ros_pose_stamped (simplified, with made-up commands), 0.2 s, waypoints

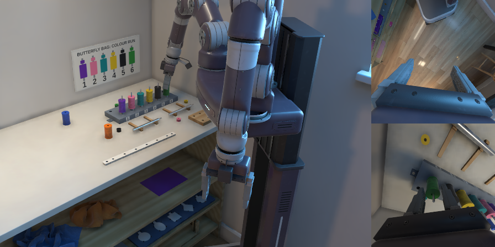R 158 -661 889, 17 -6 -98, 30 95 0, 42. L 182 401 1039, 0 -1 -100, -87 50 0, 94. Base. Camera 471 1184 1704, -19 -85 -48, -98 20 4
right_pose: {position: {x: 0.1576, y: -0.6614, z: 0.8886}, orientation: {x: 0.151, y: 0.984, z: -0.016, w: 0.091}}
right_gripper: {position: 0.0415}
left_pose: {position: {x: 0.1815, y: 0.4015, z: 1.0389}, orientation: {x: 0.500, y: -0.866, z: 0.002, w: 0.004}}
left_gripper: {position: 0.0940}
base: {forward: 0.0000, left: 0.0000, turn_left: 0.000}

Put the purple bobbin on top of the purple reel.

right_pose: {position: {x: 0.1488, y: -0.6550, z: 0.9153}, orientation: {x: 0.164, y: 0.982, z: -0.015, w: 0.090}}
right_gripper: {position: 0.0413}
left_pose: {position: {x: 0.1815, y: 0.4018, z: 1.0387}, orientation: {x: 0.500, y: -0.866, z: 0.003, w: 0.005}}
